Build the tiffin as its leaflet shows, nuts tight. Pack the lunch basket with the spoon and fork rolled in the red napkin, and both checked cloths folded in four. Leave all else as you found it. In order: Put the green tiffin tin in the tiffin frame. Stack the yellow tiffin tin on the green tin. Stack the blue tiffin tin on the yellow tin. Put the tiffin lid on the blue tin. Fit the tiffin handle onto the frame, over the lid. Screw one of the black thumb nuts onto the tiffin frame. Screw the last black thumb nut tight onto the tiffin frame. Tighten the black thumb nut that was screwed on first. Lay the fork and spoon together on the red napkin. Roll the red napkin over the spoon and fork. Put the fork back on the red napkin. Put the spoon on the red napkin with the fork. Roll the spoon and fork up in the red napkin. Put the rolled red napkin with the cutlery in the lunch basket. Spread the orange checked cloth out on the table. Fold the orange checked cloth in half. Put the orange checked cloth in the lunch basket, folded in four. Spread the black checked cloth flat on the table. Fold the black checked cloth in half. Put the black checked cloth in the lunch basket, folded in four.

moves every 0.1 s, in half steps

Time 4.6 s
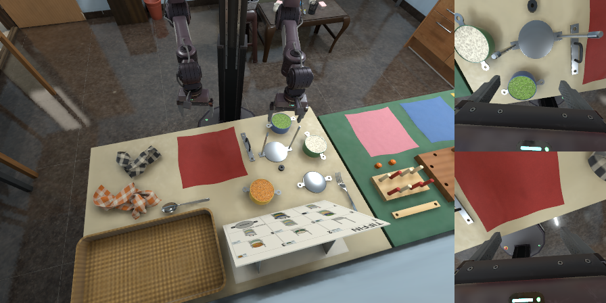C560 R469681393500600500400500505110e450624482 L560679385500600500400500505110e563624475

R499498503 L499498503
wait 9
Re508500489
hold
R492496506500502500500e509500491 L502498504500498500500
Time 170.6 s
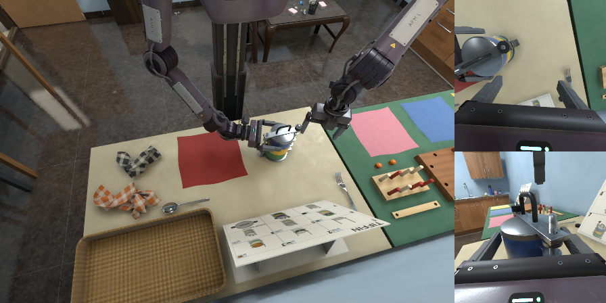C560 R556685368599500484484500401109e444622405 L583663354500600500596500472109e631562400

L527502455500532500500
R499498503500504500500 L529502455500532500500
R498500501500504500500 L528500457500534500500
R498500501500504500500 L528500457498534501500
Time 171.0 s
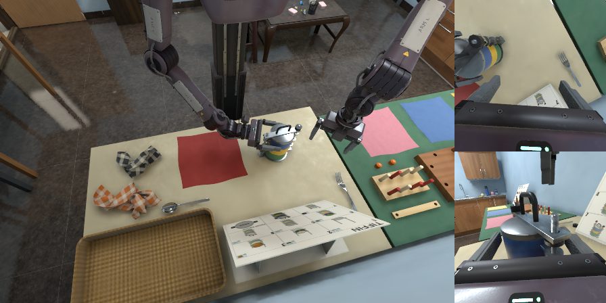C560 R556685368598500481481500402109e444622407 L590664344500600501586501448110e629560397

R498498501500504500500 L527500455497532499500e483490475
R499498503500504500500 L527500455499532498500
R499498503500504500500 L528500457500532500500
R496500502500504500500 L528502457500532500500
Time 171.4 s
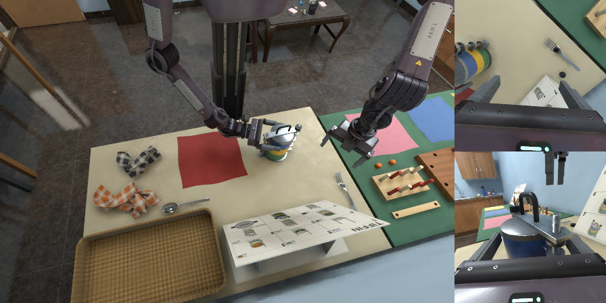C560 R556685368598500478478500402109e445622409 L597664334500600500570500429110e626559392

R498498501500506500500 L527500455500532500500
R498498501 L527500455500532500500
R498498501499504498500 L528500457499534498500
R496498502500504500500 L526506458499532498500
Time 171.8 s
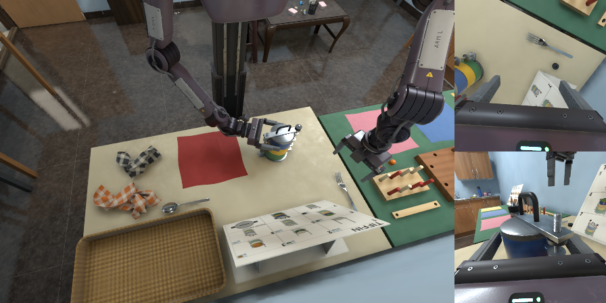C560 R556685368597500475475500403109e445622411 L603665323500600500550500413110e621558386

R497498504500504500500 L521530461498528501500
R498500501500504500500 L517556467498522501500
R498500501500504500500 L515568468499520498500
R498498501500504500500 L514568469499520498500
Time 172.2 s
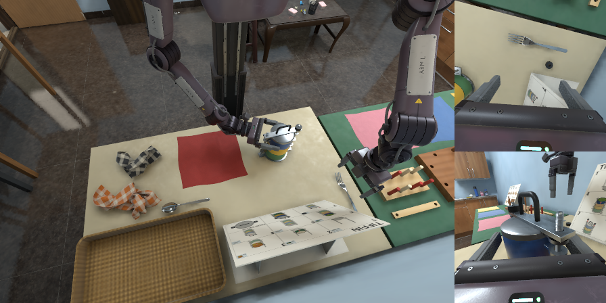C560 R556685368596500472472500404109e445622413 L608678315500600501534501406110e610565379

R498498501499504498500 L512558474500518500500
R498498501499504498500 L513548480500514500500e413560478
L512542483497510499500e407570488
R497498504500502500500 L505522487497508499500e428556498
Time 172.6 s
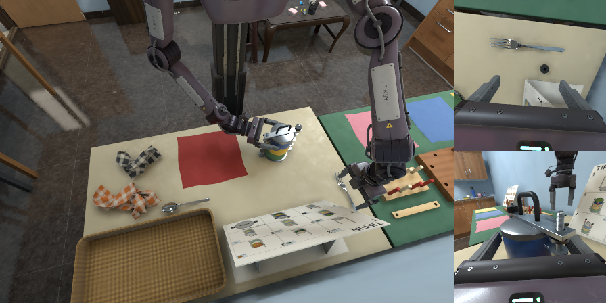C560 R556685368595500469469500405109e445623414 L610689310499600501524501403110e591579374

hold
hold
hold
hold
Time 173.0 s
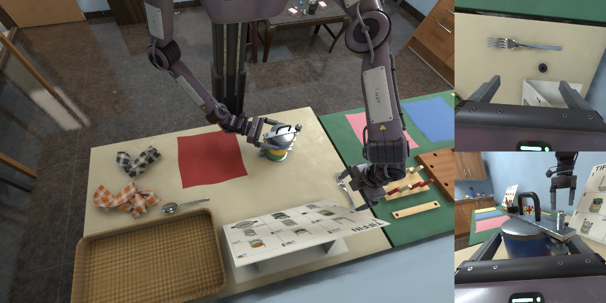C560 R556685368595500469469500405109e445623415 L610689309500600500523500403110e587581374

L498496505
hold
R500498500
hold
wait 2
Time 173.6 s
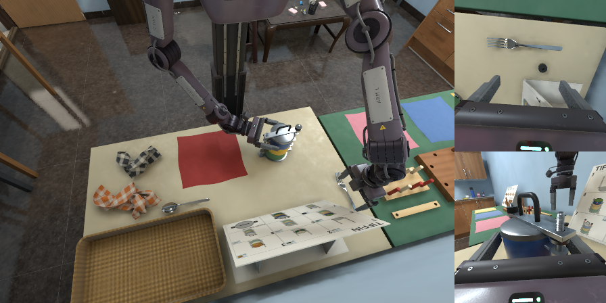C560 R557685368595500469469500405109e446623414 L610689309500600500523500403110e588581374

R499498503 L498498505
Re493506499 L498504505e496512500
Re485514501 L496512506e497518499
R498496501e483520506 L498518505e497524499
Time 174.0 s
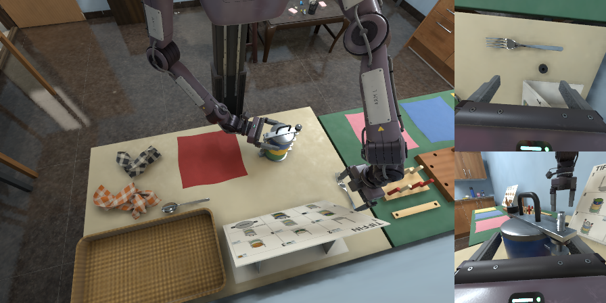C560 R557685368595500469469500405109e444624415 L610691309500600500523500403110e587583374

R498496501e482524509 L498522505e497528499
Re480528510 L498528505e497534499
Re479532508 L498532505e498538501
Re479532508 L497534504e497540499
